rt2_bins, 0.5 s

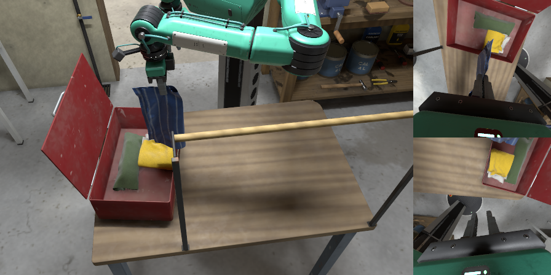R 352 -24 364, 1 -1 -100, 81 -58 1, 22. L 566 93 396, -4 6 -100, -82 -57 0, 2. Base. Camera 1142 599 1091, -54 -34 -77, -53 85 0

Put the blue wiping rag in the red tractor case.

0 128 128 128 128 128 128 204 128 128 128 128 128 128 248 132 120 114
